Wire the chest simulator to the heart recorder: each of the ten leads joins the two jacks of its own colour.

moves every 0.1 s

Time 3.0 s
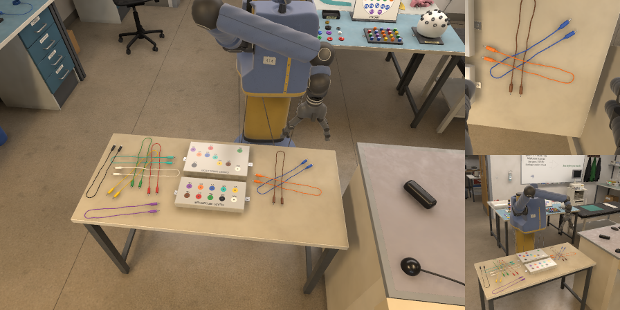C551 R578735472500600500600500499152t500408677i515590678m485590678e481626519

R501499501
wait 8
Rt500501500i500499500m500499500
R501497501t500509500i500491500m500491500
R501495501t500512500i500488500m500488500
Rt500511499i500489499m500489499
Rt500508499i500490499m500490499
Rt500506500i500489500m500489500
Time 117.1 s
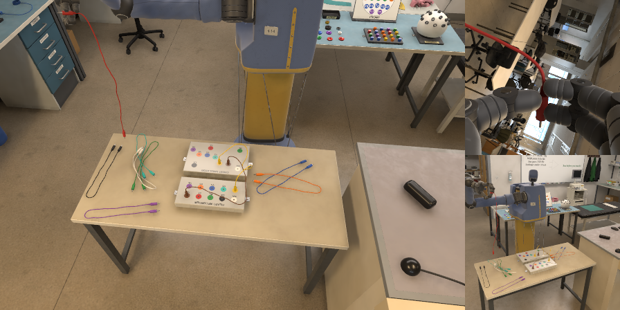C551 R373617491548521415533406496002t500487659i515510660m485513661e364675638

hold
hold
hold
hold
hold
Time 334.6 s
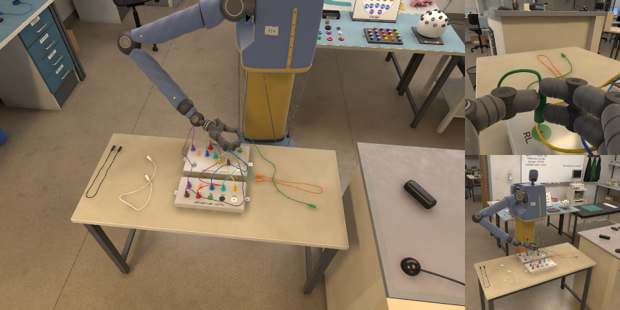C551 R511790509585515450449506414000t500486660i515506662m485511661e370708608

hold
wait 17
R505500496498500501500
R508502493496500503500
R507505494
R503508498498500501500
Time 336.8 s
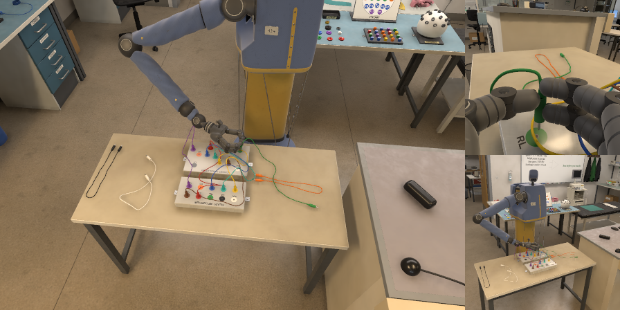C551 R513792507585515450449501414000t500486660i515506662m485511661e371711606

R501507501
R501505502500500500500
R505502507
R509500512
R511498514t500520486i500482488m500484490
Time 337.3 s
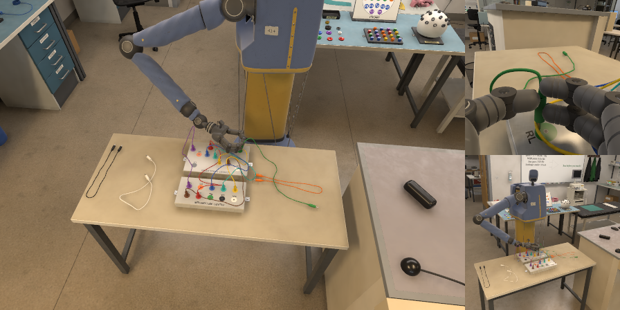C551 R515794510585515450449501414000t500486660i515506662m485511661e372713606

R511499515t500522484i500480487m500482489
R511499515t500524482i500478485m500480488
R511499515t500522484i500480487m500482489
R511499515t500525482i500478485m500480487
R511498514t500526481i500477484m500479487
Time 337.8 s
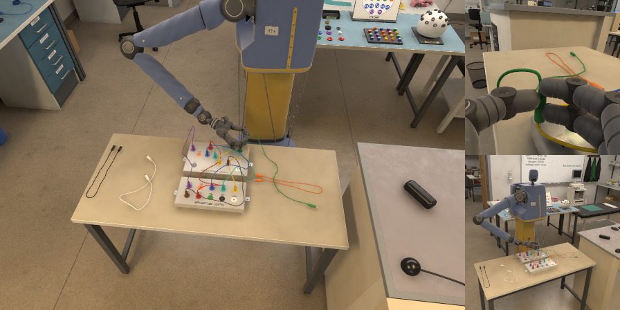C551 R520794517585515449449501414000t500486660i515506662m485511661e372715608

R508492509
R502486502t500524482i500478485m500480487
R493487490t500522485i500481487m500482489e496487498
R485492479t500519487i500483489m500484491
R480496472
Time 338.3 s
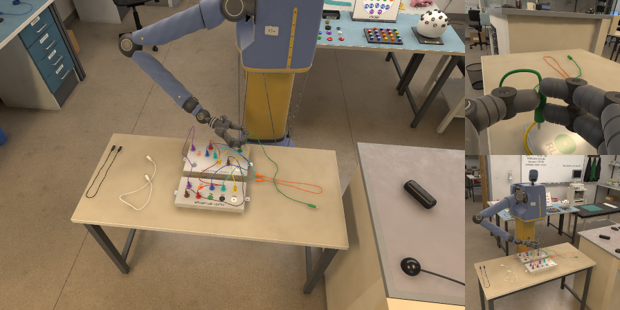C551 R517790513585515450449501414000t500486660i515506662m485511661e371711607

R481499474
R487501487
R494502500
R499501504
hold
